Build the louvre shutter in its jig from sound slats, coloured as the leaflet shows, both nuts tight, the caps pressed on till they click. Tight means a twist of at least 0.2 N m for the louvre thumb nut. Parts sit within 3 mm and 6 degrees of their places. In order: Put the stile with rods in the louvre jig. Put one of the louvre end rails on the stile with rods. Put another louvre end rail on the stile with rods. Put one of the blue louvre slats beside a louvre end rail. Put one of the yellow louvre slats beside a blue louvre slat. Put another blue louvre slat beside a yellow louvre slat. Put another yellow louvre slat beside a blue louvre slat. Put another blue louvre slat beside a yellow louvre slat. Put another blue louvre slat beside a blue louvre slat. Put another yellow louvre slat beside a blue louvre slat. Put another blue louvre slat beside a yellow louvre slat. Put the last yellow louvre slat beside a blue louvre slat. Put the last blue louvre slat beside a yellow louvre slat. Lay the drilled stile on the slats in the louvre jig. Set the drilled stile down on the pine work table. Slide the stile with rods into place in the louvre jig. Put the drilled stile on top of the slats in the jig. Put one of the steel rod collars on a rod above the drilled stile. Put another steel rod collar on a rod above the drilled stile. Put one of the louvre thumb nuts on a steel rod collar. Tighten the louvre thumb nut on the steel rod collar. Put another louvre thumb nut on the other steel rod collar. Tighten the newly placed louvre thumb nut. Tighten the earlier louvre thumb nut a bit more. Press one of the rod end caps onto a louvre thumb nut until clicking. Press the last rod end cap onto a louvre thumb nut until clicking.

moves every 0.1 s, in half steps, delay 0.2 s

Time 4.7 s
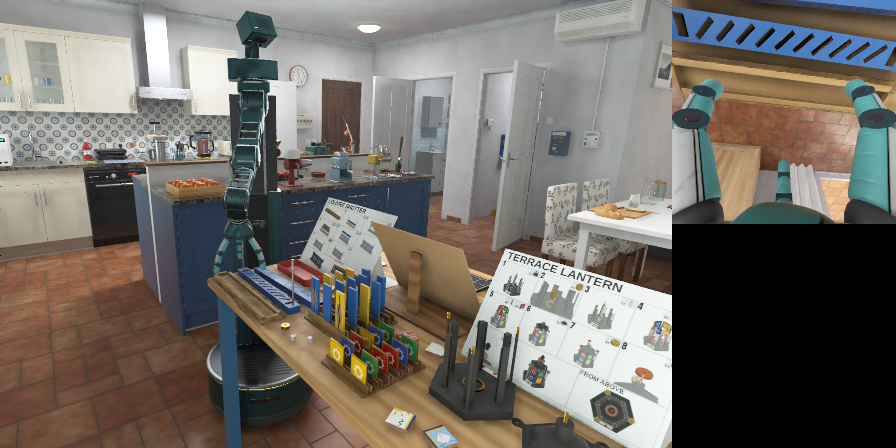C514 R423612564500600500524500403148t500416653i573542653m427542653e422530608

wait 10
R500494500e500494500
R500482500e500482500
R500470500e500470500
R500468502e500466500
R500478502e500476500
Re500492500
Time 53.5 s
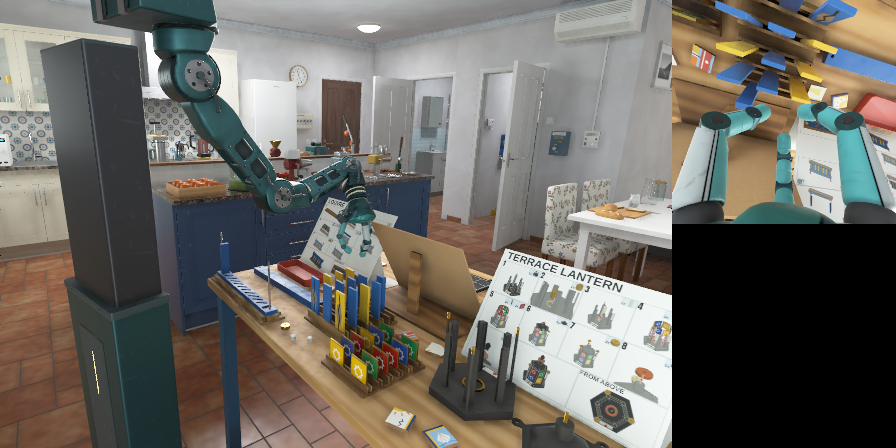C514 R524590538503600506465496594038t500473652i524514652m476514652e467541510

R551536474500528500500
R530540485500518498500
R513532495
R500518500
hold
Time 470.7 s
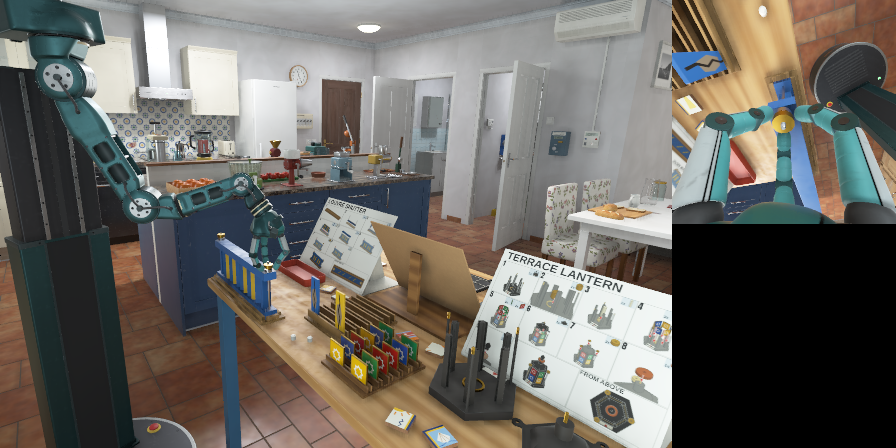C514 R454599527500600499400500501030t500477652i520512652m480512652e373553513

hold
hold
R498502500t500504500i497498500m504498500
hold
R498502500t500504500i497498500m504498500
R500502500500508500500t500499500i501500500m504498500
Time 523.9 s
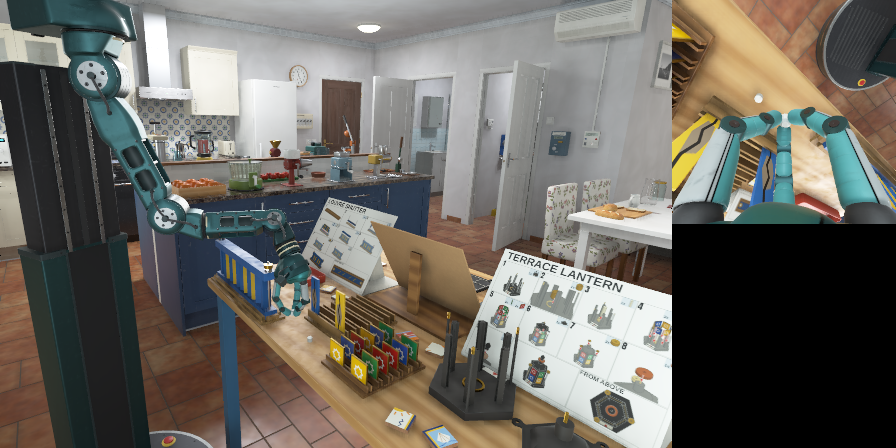C514 R475615499501600500424501565009t500488652i512507652m489506652e397556497

R493392511
R476414533500496502500
R457444557500488502500
R447472570500486500500
R447490570500486500500
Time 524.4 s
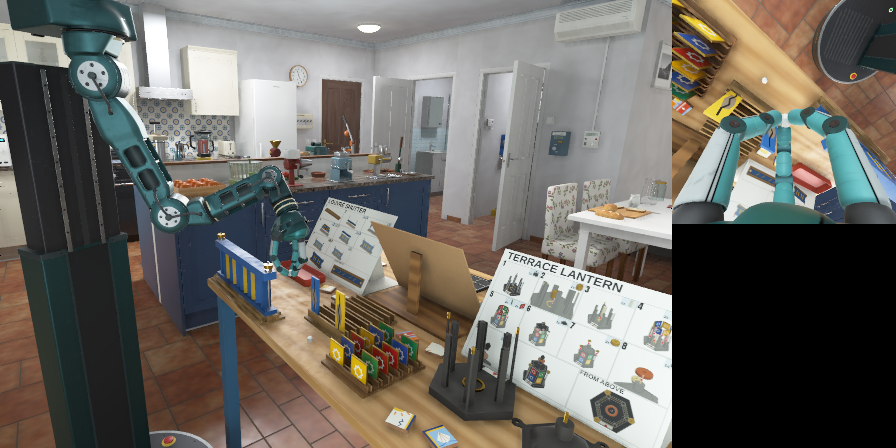C514 R472590504501600500424500565009t500488652i512507652m489506652e397555500

R449500568502486502500
R452502567502484502500
R450502566502484502500
R449500568500486500500
R448500568500486500500
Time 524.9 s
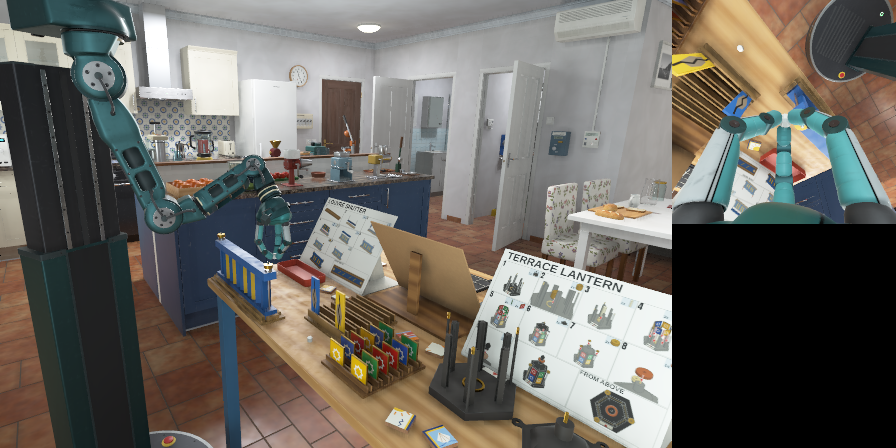C514 R458587522501600500416500554009t500488652i512507652m489506652e389557503

R449500568502486500500
R450500566502486500500
R450500566502486500500
R449500568502484502500
R449500568500484502500
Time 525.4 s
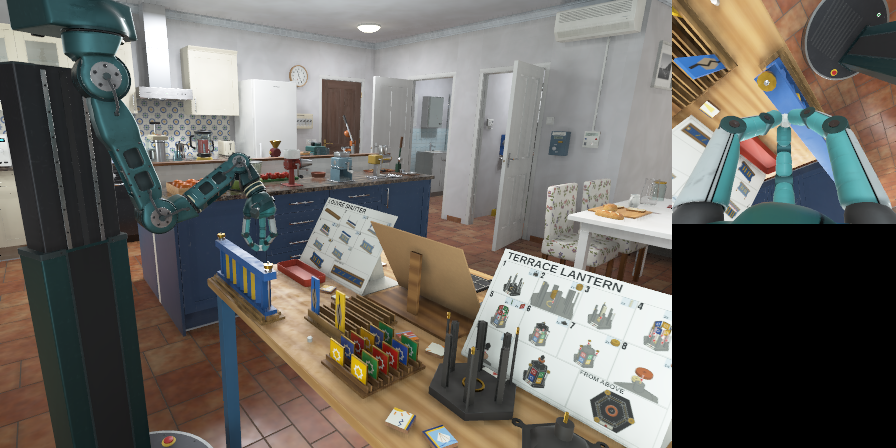C514 R445587540501600500410501543009t500488652i512507652m489506652e384558507

R449500568500486500500
R449500568502486500500
R449500568502486502500
R450500566502484502500
R450500566502486500500
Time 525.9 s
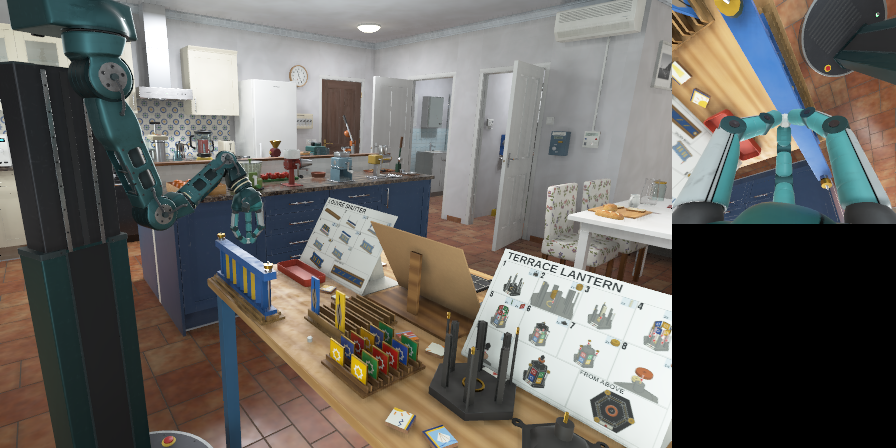C514 R431587558501600501405501530009t500488652i512507652m489506652e381557513

R450500566500486500500
R449500568500486500500
R449500568502484500500
R450500566502484500500
R450500566500486500500
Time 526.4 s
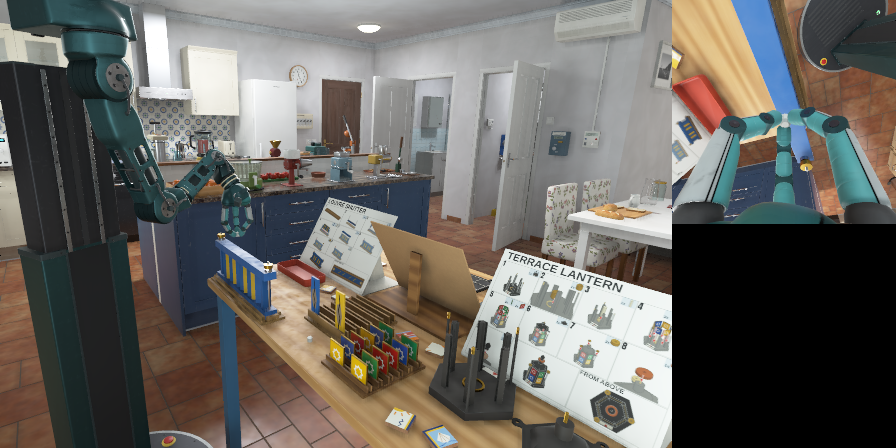C514 R418588576501600501401501517009t500488652i512507652m489506652e379554522

R449498568502486500500
R449500568502486502500
R450500566502486502500
R452500563500486500500
R464500548500488500500
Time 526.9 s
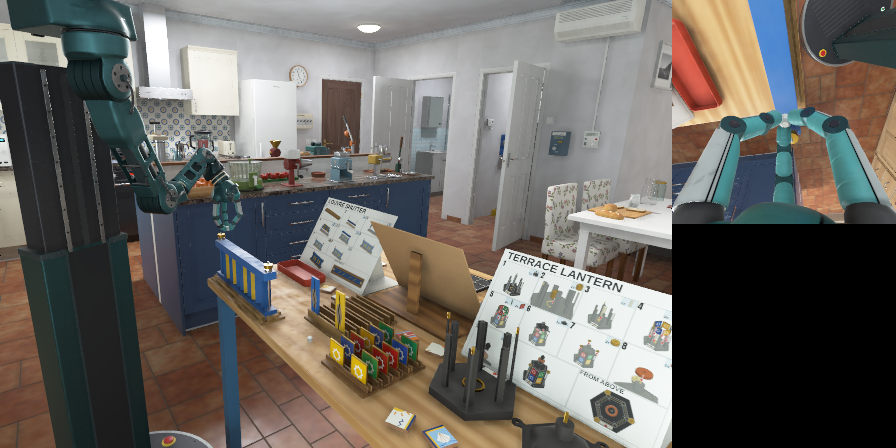C514 R404588594501600501400501504009t500488652i512507652m489506652e375550533

R476498533502492500500
R488498515
hold
hold
hold
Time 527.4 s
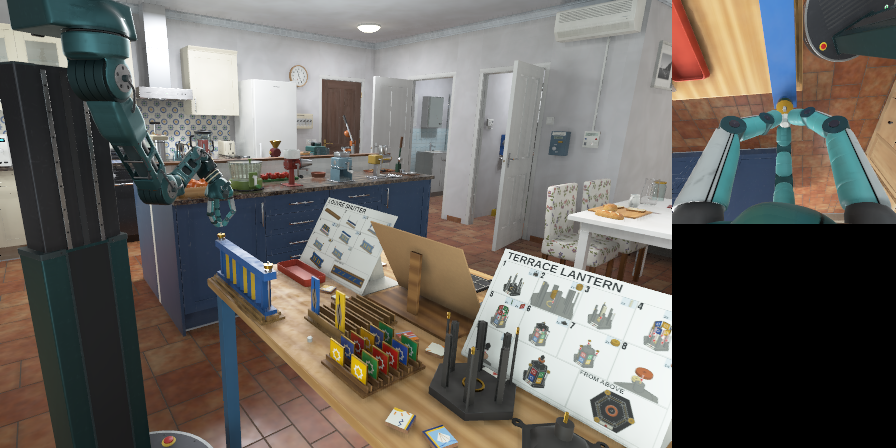C514 R397588603501600502400501496009t500488652i512507652m489506652e373547538

hold
R500510502
R500520502
R502526500
R502528500
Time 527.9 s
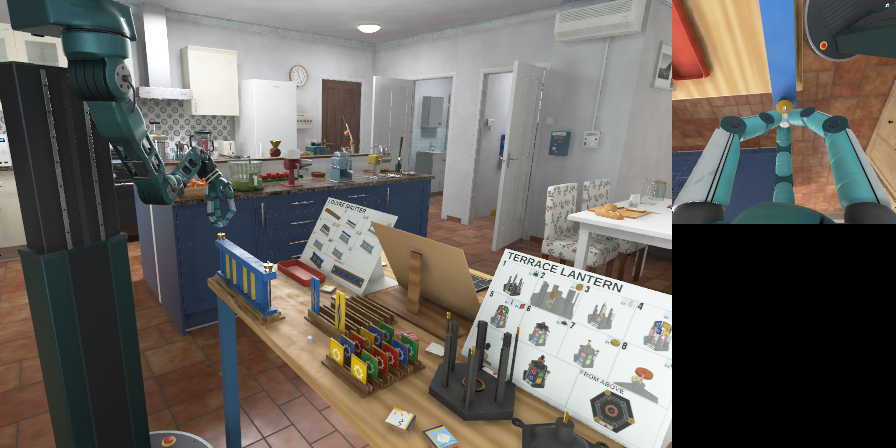C514 R397589603501600502400501496009t500488652i512507652m489506652e373547538

R500522500
R500514500
R500506500
R500502500
hold
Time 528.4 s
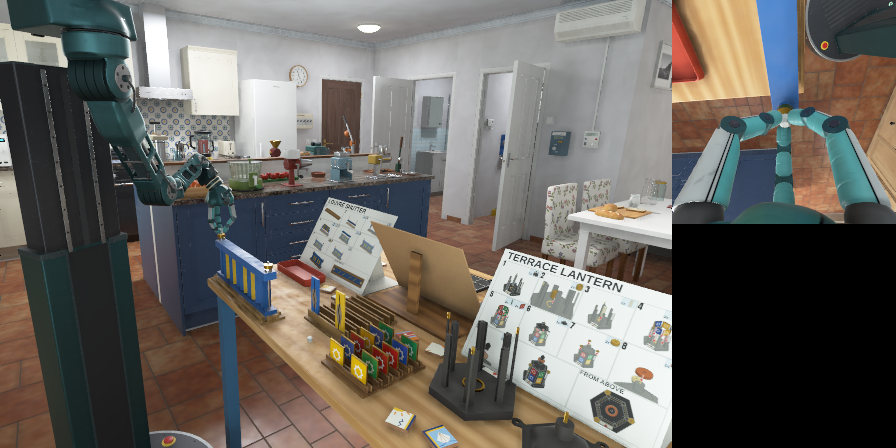C514 R397594603501600502400501496009t500488652i512507652m489506652e373547537

hold
Rt500512494i484490490m516492490
R500500500t500517491i478486485m522488485
R500502500m522488485
R500504500t500516490i478486484
R500506500i478486484
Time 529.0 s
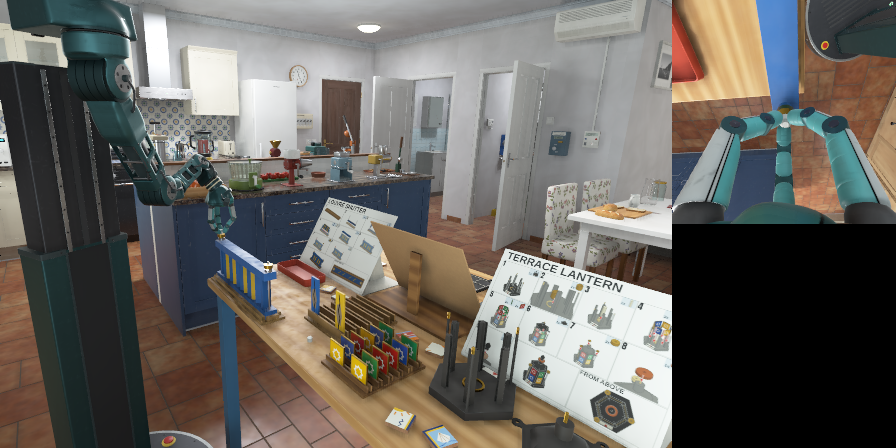C514 R397594604501600502400501496008t500489652i512507652m490506651e373547537

R500508500i478486484
R500510500
R500512500
R500512500
R500512500t500516491i479487485
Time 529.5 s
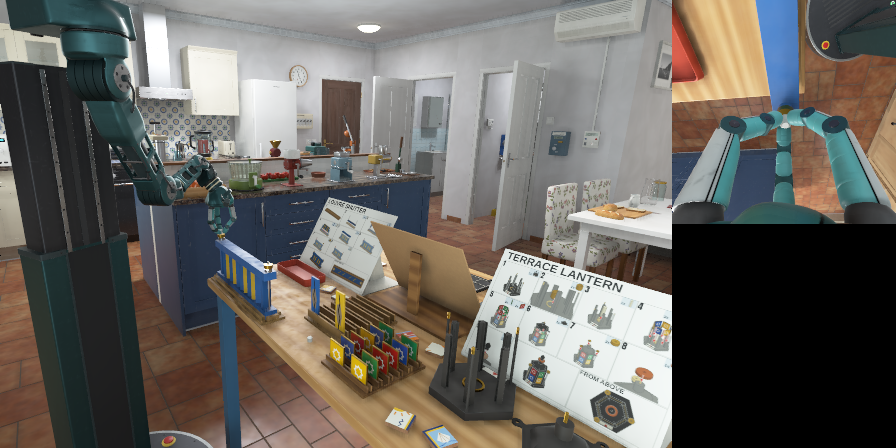C514 R397595604501600502400501496007t500489651i512507651m490506651e373547537

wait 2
R500506500t500512494i483489490m517491490
R500502500t500510495i486491492m514493492
R500498500t500508497i489492494m512494494
R500494500t500507497i490493495m510495495
R500494500t500506497i491494495m509496495
Ri492494495m508496495
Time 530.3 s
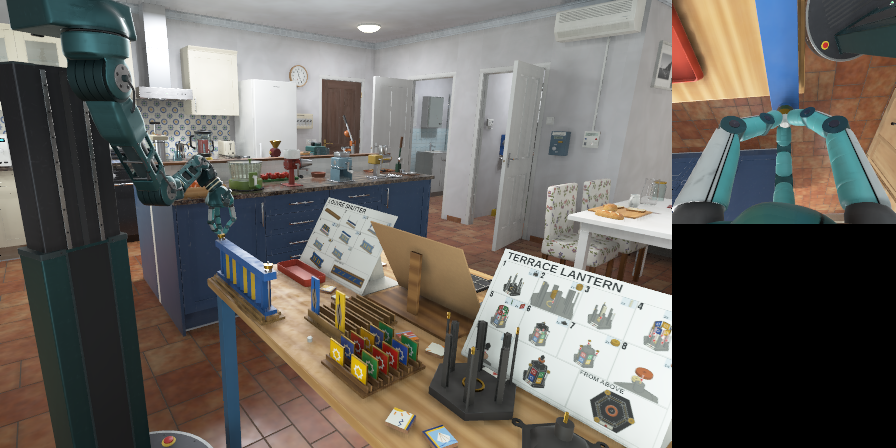C514 R397595604501600502400501496009t500489652i512507651m489506652e373547537

Rt500505498i493494496m508497496
Ri493495496m507497496
Rt500503498i495496497m505498497
R500498500t500501499i498499499m502499499
Rt500500499i501500500m499500500
Rt500499500
Rt500498500i501501500m498501500
R500490498t500497500i502501500m498501500
R500480498498500500500t500493500i505503500m495503500
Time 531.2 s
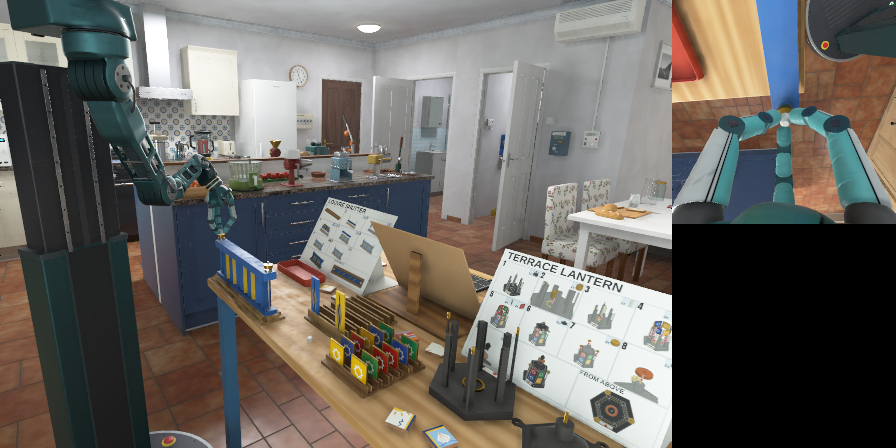C514 R397594604501600502400501496013t500486652i514508652m487507652e373547537

R500466500t500493500m495503500
R500456500498500502500i503502500
R500460500498500502500
R502474498
R507488491
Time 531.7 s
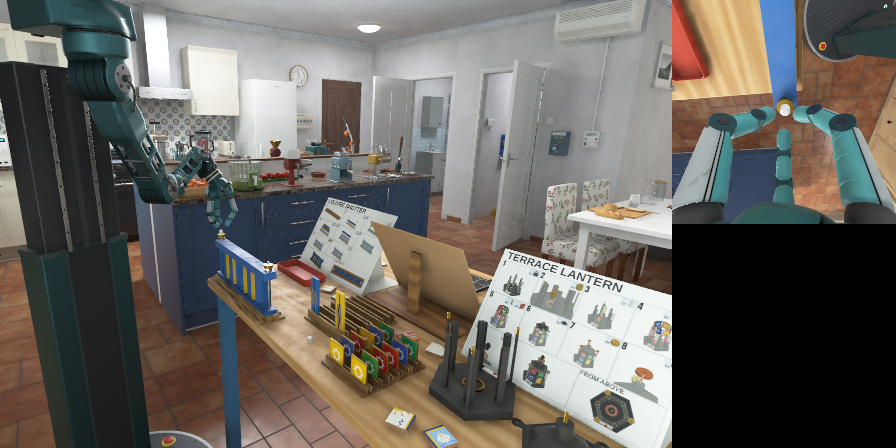C514 R397586604500600501400500496026t500479652i519511652m482510652e373546539

R519496478498502500500
R536502456498504500500
R552504438500506500500
R563506425500506500500
R568506418500506500500
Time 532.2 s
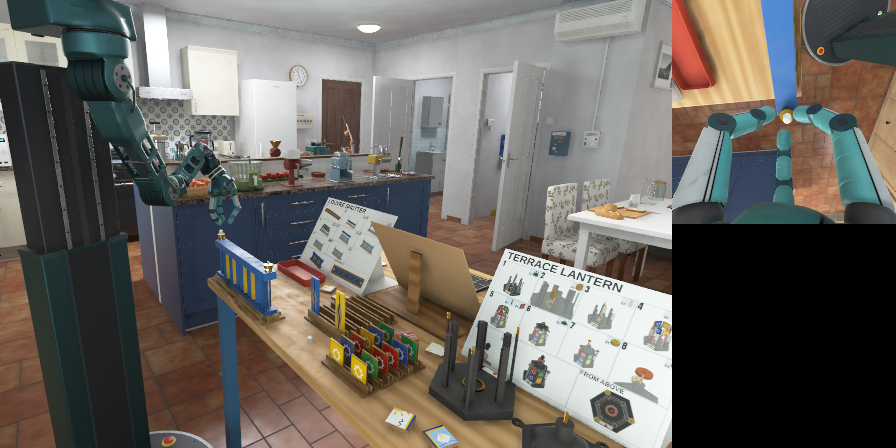C514 R404584595500600500400500499026t500478652i519511652m482511652e376549534

R571506416500508500500
R570506418500508500500
R570506418498506500500
R571506416498506498500
R569506416500508498500
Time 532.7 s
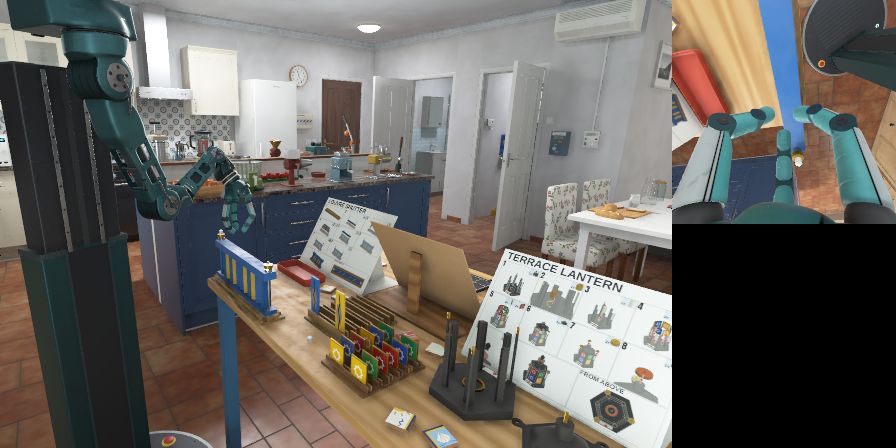C514 R423586574500600500400500505026t500478652i519511652m482511652e381555519

R569504416500508500500
R571504416498506500500
R570506418498506498500
R570506418500508498500
R571506416500508500500
